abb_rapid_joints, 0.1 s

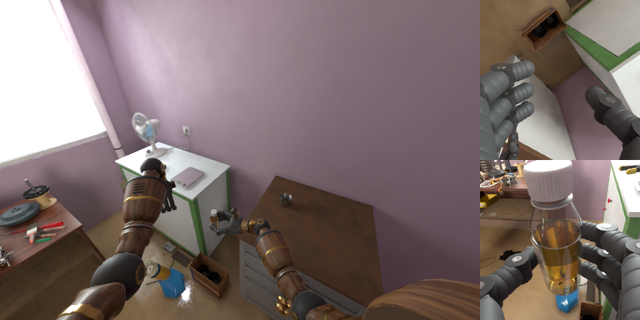R joints 23 0 57 83 -58 -5, 686 -41 87, 51 84 -19, 86 -52 -1, 35, tips 0 -27 145, 23 23 147, 0 25 146, -23 25 146. L joints 54 -7 53 -4 -94 -170, 762 156 201, 22 -3 -98, 97 9 21, 50, tips 0 34 145, 23 -33 147, 0 -33 147, -23 -33 146. Torso joints 922. Head -15 32. Camera 138 -23 777, 82 -22 -52, -26 -97 0
T_ROB_R: MoveAbsJ [22.6,0.0,57.4,83.0,-57.7,-4.6], vmax, fine, tool0;
T_ROB_R: g_MoveTo 34.9;
T_ROB_R: Set_thumb [0.0,-27.2,144.7];
T_ROB_R: Set_index [23.0,23.1,146.9];
T_ROB_R: Set_middle [0.0,25.5,146.1];
T_ROB_R: Set_ring [-23.0,25.5,146.0];
T_ROB_L: MoveAbsJ [54.1,-7.2,52.6,-4.0,-94.2,-170.2], vmax, fine, tool0;
T_ROB_L: g_MoveTo 49.8;
T_ROB_L: Set_thumb [0.0,34.3,144.8];
T_ROB_L: Set_index [23.0,-32.7,146.7];
T_ROB_L: Set_middle [0.0,-33.2,146.7];
T_ROB_L: Set_ring [-23.0,-33.3,146.4];
Set_torso [922.2];
Set_head [-14.8,31.6];

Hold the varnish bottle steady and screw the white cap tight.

T_ROB_R: MoveAbsJ [17.9,4.8,64.8,86.0,-55.8,-0.8], vmax, fine, tool0;
T_ROB_R: g_MoveTo 20.3;
T_ROB_R: Set_thumb [0.0,1.4,133.3];
T_ROB_R: Set_index [23.0,8.3,142.0];
T_ROB_R: Set_middle [0.0,10.4,141.6];
T_ROB_R: Set_ring [-23.0,10.6,141.3];
T_ROB_L: MoveAbsJ [51.0,-3.6,55.5,-2.1,-89.8,-170.3], vmax, fine, tool0;
T_ROB_L: g_MoveTo 49.6;
T_ROB_L: Set_thumb [0.0,34.4,144.8];
T_ROB_L: Set_index [23.0,-32.8,146.0];
T_ROB_L: Set_middle [0.0,-32.9,146.7];
T_ROB_L: Set_ring [-23.0,-33.6,146.4];
